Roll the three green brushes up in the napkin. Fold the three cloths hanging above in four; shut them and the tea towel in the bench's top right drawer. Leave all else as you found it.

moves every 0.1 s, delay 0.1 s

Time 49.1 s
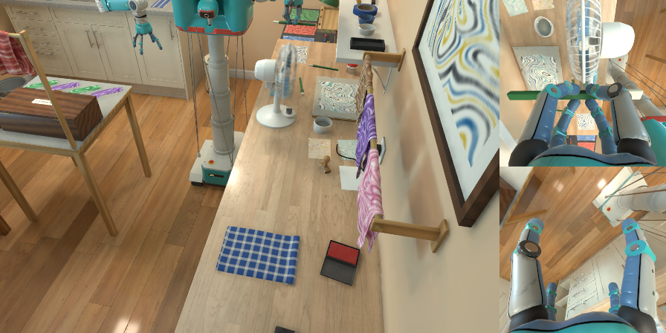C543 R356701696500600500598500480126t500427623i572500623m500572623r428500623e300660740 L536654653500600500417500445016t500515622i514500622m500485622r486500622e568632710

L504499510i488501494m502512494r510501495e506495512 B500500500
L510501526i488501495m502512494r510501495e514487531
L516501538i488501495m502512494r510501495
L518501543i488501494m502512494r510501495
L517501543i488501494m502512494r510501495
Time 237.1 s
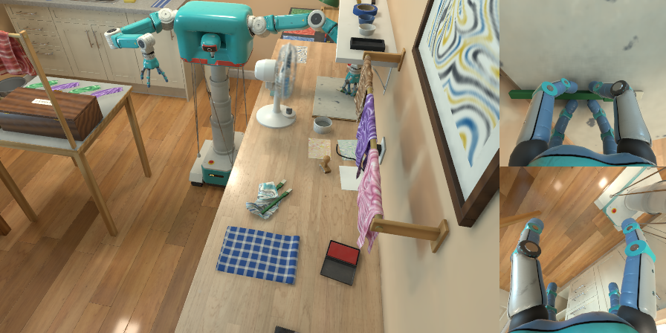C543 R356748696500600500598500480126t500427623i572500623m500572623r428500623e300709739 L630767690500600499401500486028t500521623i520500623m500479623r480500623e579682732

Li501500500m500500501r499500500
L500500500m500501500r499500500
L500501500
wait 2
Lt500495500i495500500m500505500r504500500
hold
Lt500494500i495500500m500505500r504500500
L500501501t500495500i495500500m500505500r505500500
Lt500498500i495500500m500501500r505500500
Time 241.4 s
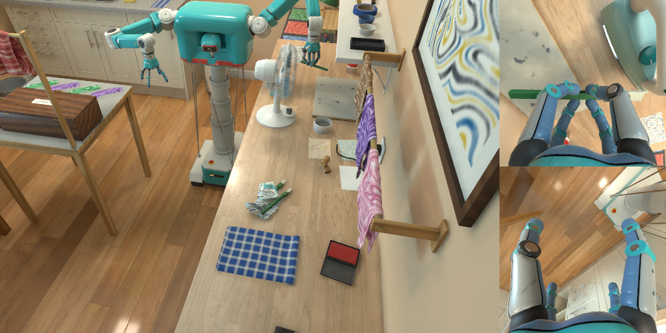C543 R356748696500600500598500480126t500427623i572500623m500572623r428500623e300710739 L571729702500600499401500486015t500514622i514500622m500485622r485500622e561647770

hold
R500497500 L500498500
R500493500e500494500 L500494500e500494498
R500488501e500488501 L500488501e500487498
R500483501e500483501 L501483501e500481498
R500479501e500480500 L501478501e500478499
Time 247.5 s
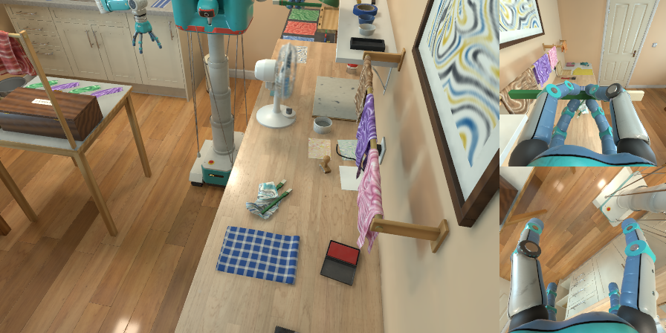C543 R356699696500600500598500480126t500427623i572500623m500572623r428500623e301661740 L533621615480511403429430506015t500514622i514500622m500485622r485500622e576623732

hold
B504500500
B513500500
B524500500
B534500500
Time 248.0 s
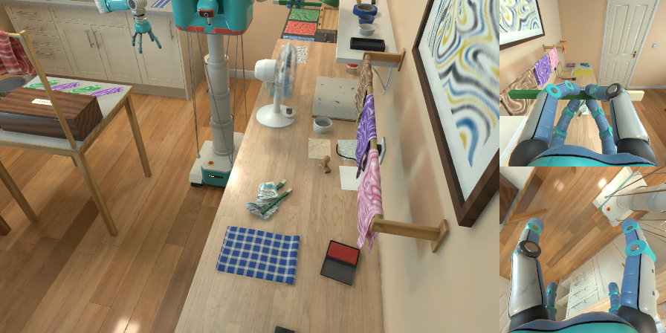C543 R355699693500600499598500480126t500427623i572500623m500572623r428500623e300661737 L533620613480511403429430507015t500514622i514500622m500485622r485500622e575623730

B542500500
B550500500
B556500500
B562500500
B567500500
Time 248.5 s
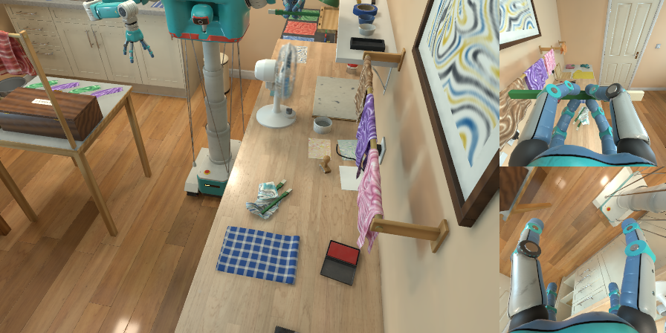C543 R350699668500600500598500480126t500427623i572500623m500572623r428500623e295661714 L527621587480511403429430507015t500514622i514500622m500485622r485500622e571623707

B569500500
R500499499 B570500499
B569500499
B566500499
B562500499
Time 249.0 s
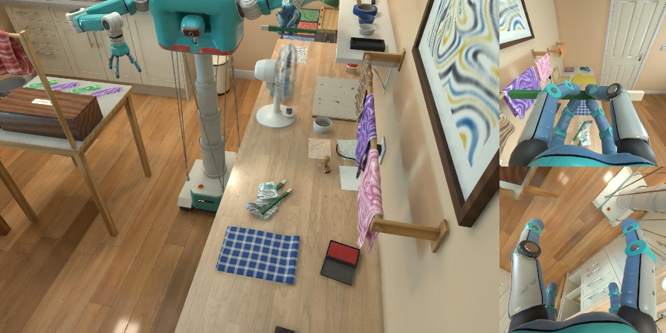C543 R343699631500600500598500480126t500427623i572500623m500572623r428500623e288661678 L520621550480511403429430506015t500514622i514500622m500485622r485500622e563623671

B557500499
B550500499
B542500499
B533500499
B524500500
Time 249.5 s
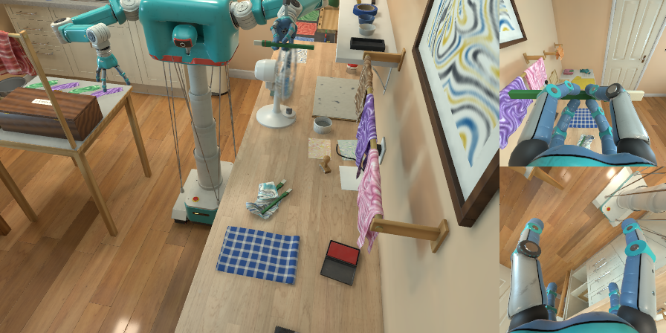C543 R337699604500600500598500480126t500427623i572500623m500572623r428500623e283661650 L515621523480511403429430506015t500514622i514500622m500485622r485500622e558623643

B514500500
hold
B502500500
hold
B502500500
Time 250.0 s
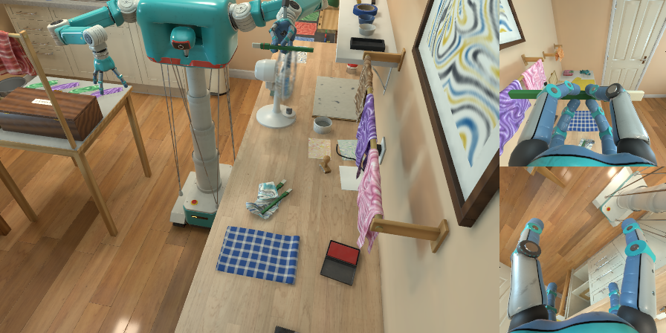C543 R337699600500600500598500480126t500427623i572500623m500572623r428500623e281661643 L514621519480511403429430507015t500514622i514500622m500485622r485500622e556623636

B503500500
B503500500
B504500500
B506500500
Lt500493497m499513493 B507500500
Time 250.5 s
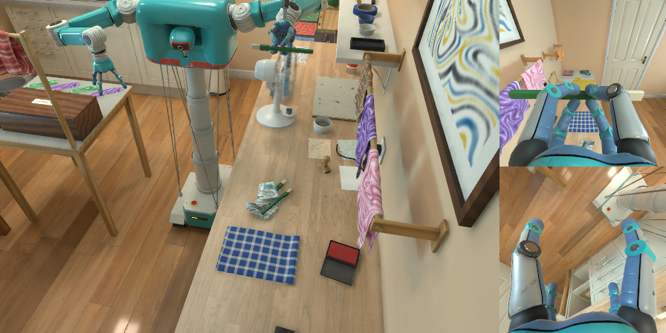C543 R336699598500600500598500480126t500427623i572500623m500572623r428500623e281661641 L513621517480511403429430507015t500514622i514500622m500485622r485500622e556623634

B508500500
B508500500
B509500500
B510500500
B510500500
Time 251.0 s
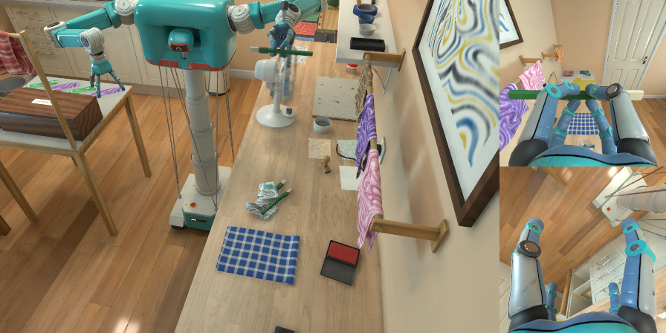C543 R335699593500600500598500480126t500427623i572500623m500572623r428500623e280661637 L512621513480511403429430507015t500514623i514500622m500485622r485500622e555623630

B510500500
Lm499512494r510500495 B510500500
B511500500
B511500500
B511500500
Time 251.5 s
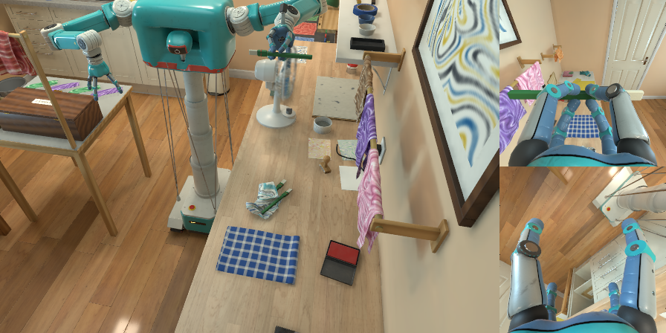C543 R334699588500600500598500480126t500427623i572500623m500572623r428500623e279661632 L511621507480511403429430507015t500514623i514500622m500485622r485500622e554623624

B511500500
B511500500
B510500500
B510500500
B510500500
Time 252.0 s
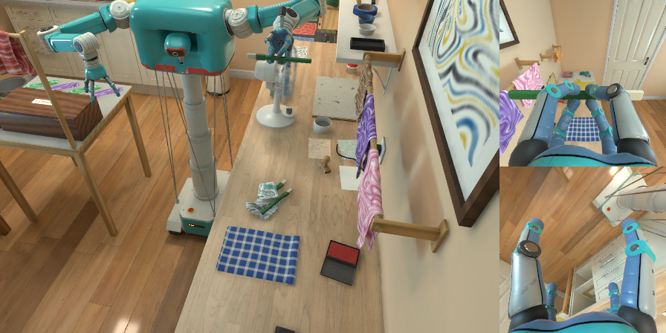C543 R333699582500600500598500480126t500427623i572500623m500572623r428500623e278661626 L510621501480511403429430506015t500514623i514500622m500485622r485500622e553623619

B510500500
B509500500
B508500500
B507500500
B507500500
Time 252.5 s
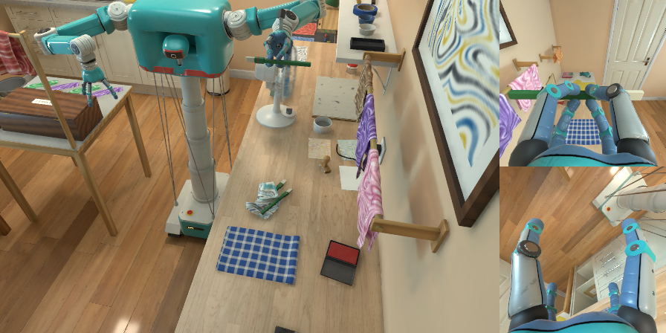C543 R332699577500600500598500480126t500427623i572500623m500572623r428500623e277661621 L509621496480511403429430506015t500514623i514500622m500485622r485500622e552623614

B507500500
B506500500
B504500500
B503500500
B503500500
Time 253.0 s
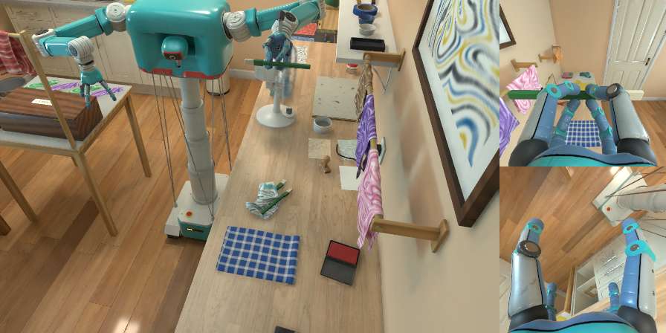C543 R331699574500600500598500480126t500427623i572500623m500572623r428500623e276661618 L508621493480511403429430506015t500514623i514500622m500485622r485500622e551623611

hold
hold
hold
hold
hold
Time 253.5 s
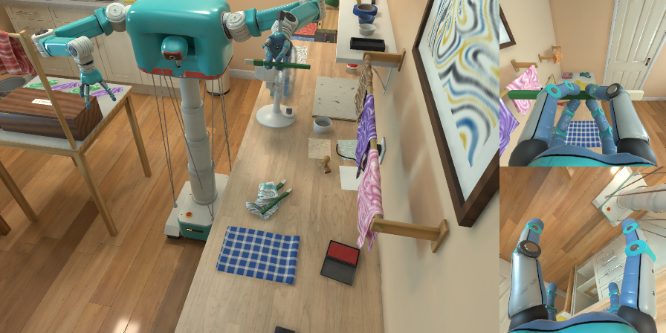C543 R331699574500600500598500480126t500427623i572500623m500572623r428500623e276661617 L508621493480511403429430507015t500514623i514500622m500485622r485500622e551623610

hold
hold
hold
hold
Lm499512494
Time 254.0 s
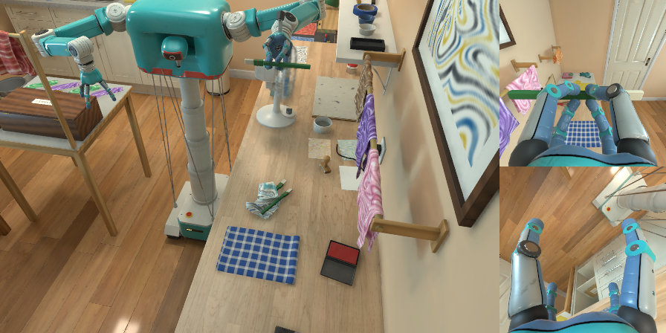C543 R331699574500600500598500480126t500427623i572500623m500572623r428500623e276661617 L508621493480511403429430507015t500514623i514500622m500485622r485500622e551623610

Lm499512494
Lm499512494
Lm499512494
Lm499512494
Lm499512494
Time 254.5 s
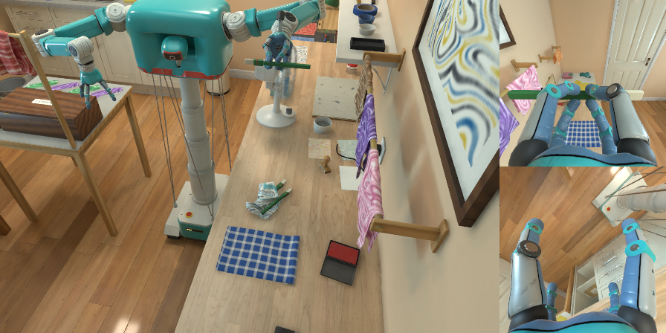C543 R331699574500600500598500480126t500427623i572500623m500572623r428500623e276661617 L508621493480511403429430507015t500514623i514500622m500485622r485500622e551623610

Lm499512494
Lm499512494
Lm499512494
Lm499512494
Lm499512494
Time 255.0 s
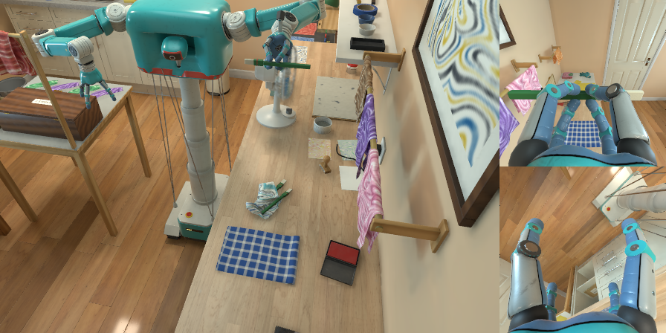C543 R331699574500600500598500480126t500427623i572500623m500572623r428500623e276661617 L508621493480511403429430507015t500514623i514500622m500485622r485500622e551623610

Lm499512494
R500500501t500502500i498500500m500498500r502500500 L500499502m499512494
R504509505t500511500i489500500m500489500r511500500e499497501 L494511509505500499500m499512494
R509521510t500512500i488500500m500488500r512500500e499500502 L487525518511500498500m499512494
R511527512t500510499i489500499m500489499r511500499 L483532523514500497500m499512494
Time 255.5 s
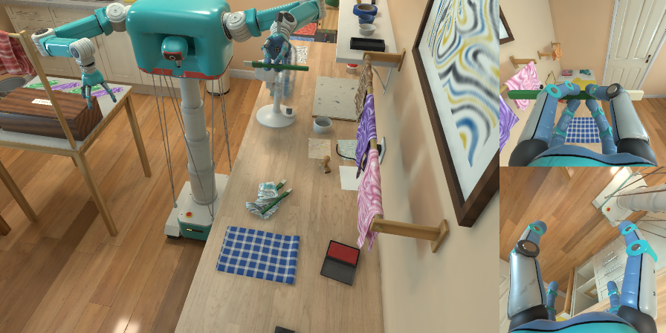C543 R332702575499600500598501480117t500434624i565500624m500565624r435500624e276660618 L507625495480516403428431503015t500514623i514500622m500485622r485500622e551623611

R512529513t500503500i499500500m500499500r501500500 L483534524515500497500t500492496m499512494
R513530511t500507502i486500502m500486502r514500502 L483536523515500497500m499512494
R513529508t500499500i495500500m500495500r505500500 L483535523515500497500m499512495
R516529505t500506499i491500499m500491499r509500499 L483535523515500497500m499512495
R518528502t500508499i493500499m500493499r507500499 L482535523515500497500m498512495
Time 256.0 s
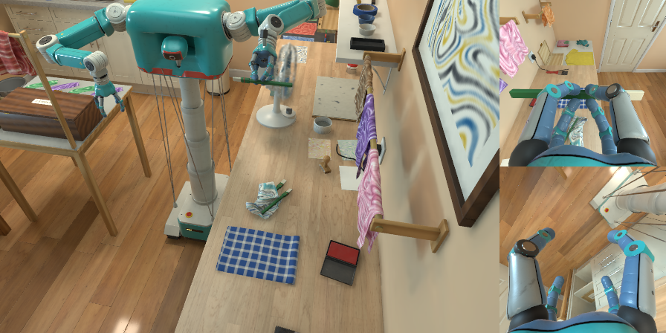C543 R339718580500600500598500480096t500442624i552500624m500552624r448500624e278668618 L498644508482543411424436485015t500514622i514500622m500486622r485500622e552622613

R519527498t500510499i490500499m500490499r510500499 L483535523515500497500m498512494r510501496
R520528495t500508500i496500500m500496500r504500500 L483535523515500497500m498512494r510501496
R521528494t500508500i495500500m500495500r505500500 L483535523515500497500m498512494r510501496
R520526495t500502500i491500499m500491499r509500499 L483534522515500498500m498512494
R513517497t500501500i498500500m500498500r502500500 L489522515510500498500m498512494
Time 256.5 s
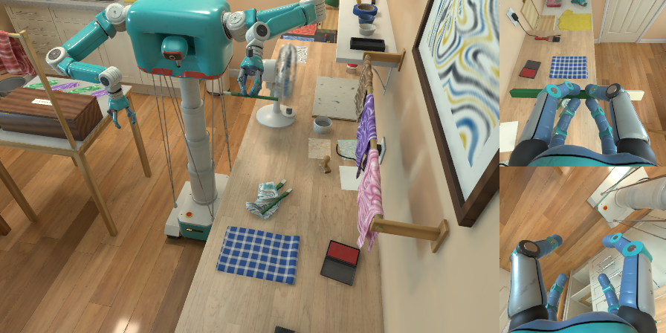C543 R350734578500600500598500480074t500456623i543500623m500543623r457500623e286680613 L488664520485566426421447468015t500514622i514500622m500486623r485500622e551624608

R505506499t500506499i493500499m500493499r507500499 L496508507504500499500m498512493r510501495
R501500501t500503500i502500500m500502500r498500500 Lm498512494r510501495
Lm498512494r510501495
Lm498512494r510501495
Lm498512494r510501495
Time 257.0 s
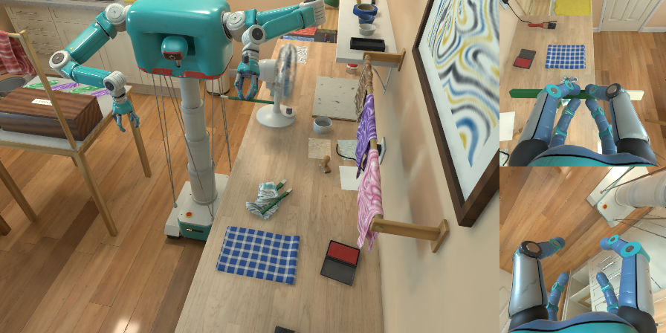C543 R352737578500600500598500480068t500459623i540500623m500540623r460500623e289683611 L486669523486571431421450465015t500514623i514500622m500486622r485500622e551626605

Lm498512494r510501495
R499498500 L500498499m498512494r510501495
Lm498512494r510501495
Lm498512494r510501495
L500499501i488501493m498512494r510501495
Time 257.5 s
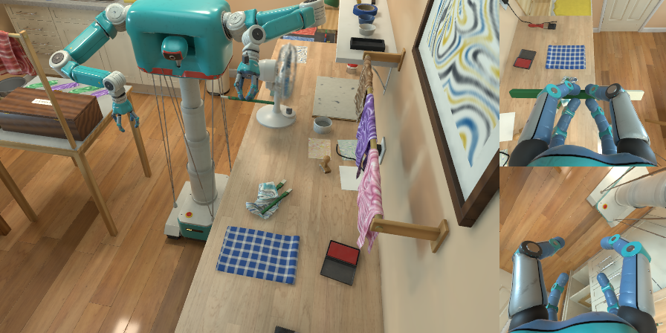C543 R352737577500600500598500480069t500459623i541500623m500541623r459500623e289683611 L486669523486571431421450465015t500514623i514500622m500486622r485500622e551626605

Li488501493m498512494r510501495
Lm498512494r510501495 B501500500
Li488501494m498512494r510501495 B506500500
Li488501494m498512494r510501495 B514500500
Li488501494m498512494r510501495 B522500500
Li488501494m498512494r510501495 B529500500
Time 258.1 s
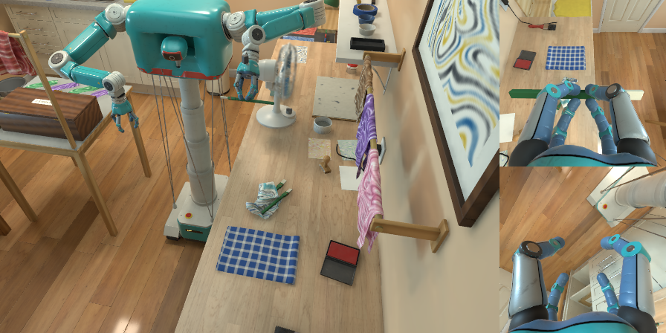C543 R351737575500600500598500480069t500459623i541500623m500541623r459500623e288683608 L486668521486570430421450465015t500514623i514500622m500486622r485500622e550626602

Li488501494m498512494r510501495 B537500500
Li488501494m498512494r510501495 B544500500
Li488501494m498512494r510501495 B551500500
Li488501494m498512494r510501495 B557500500
Li488501494m498512494r510501495 B562500500
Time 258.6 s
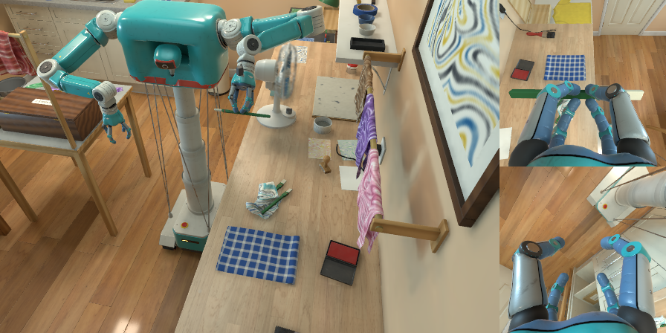C543 R347737554500600500598500480069t500459623i541500623m500541623r459500623e284683588 L482668500486570430421450465015t500514623i514500622m500486622r485500622e546626581

Li488501494m498512494r510501495 B566500500
Li488501494m498512494r510501495 B569500500
Li488501494m498512494r510501495 B571500500
Li488501494m498512494r510501495 B571500500
Li488501494m498512494r510501495 B573500501
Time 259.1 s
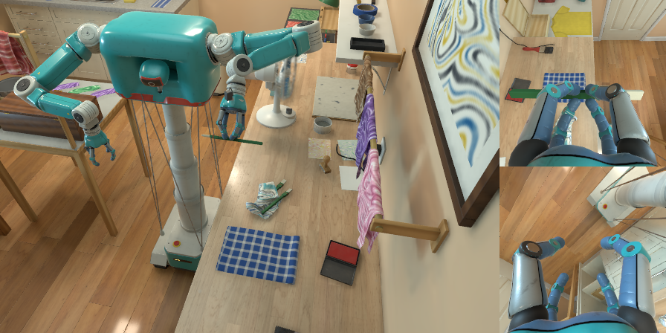C543 R340737519500600500598500480069t500459623i541500623m500541623r459500623e277683553 L475669465486571431421450465015t500514623i514500622m500486622r485500622e539626547

Li489501494m498512494r510501495 B572500501
Li489501494m498512494r510501495 B569500501
Li489501494m498512494r510501495 B567500501
Li489501494m498512494r510501495 B562500501
Li489501494m498512494r510501495 B558500501
